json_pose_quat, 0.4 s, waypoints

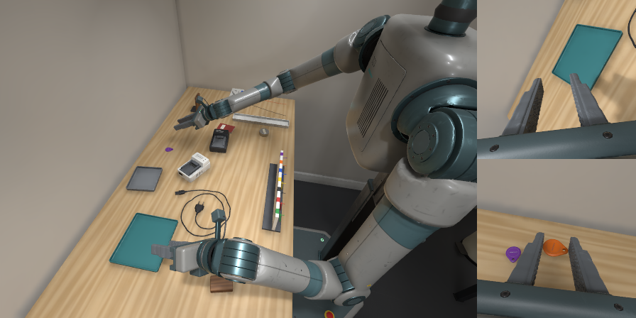R 788 -323 107, 86 -5 -51, -2 -100 6, 39. L 585 311 193, 79 -21 -57, -58 -58 -58, 42. Base. Camera 370 552 802, 9 -71 -70, -99 -17 4
{"right": {"position": [0.788, -0.323, 0.107], "rotation": [0.030, 0.868, 0.003, 0.496], "gripper": 0.039}, "left": {"position": [0.585, 0.311, 0.193], "rotation": [0.119, -0.768, 0.444, -0.447], "gripper": 0.042}, "base": [0.000, 0.000, 0.000]}

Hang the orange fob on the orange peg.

{"right": {"position": [0.675, -0.292, 0.161], "rotation": [0.057, 0.829, 0.216, 0.512], "gripper": 0.035}, "left": {"rotation": [0.119, -0.768, 0.444, -0.446]}}
